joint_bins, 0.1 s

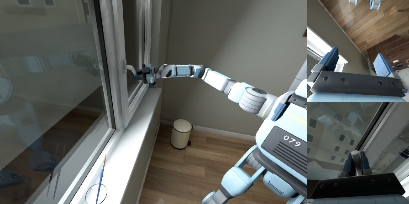R joints 94 101 -80 112 31 -51 22, 522 -736 371, 82 -54 -19, 30 70 -65, 17. L joints 134 9 -91 88 -47 97 -99, 432 -57 491, 0 0 -100, 0 100 0, 94. Torso joints 380. Camera 855 -43 702, -47 -69 -55, -84 54 5

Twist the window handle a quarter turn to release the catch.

126 128 133 127 132 122 111 0 128 128 128 128 128 128 128 255 128
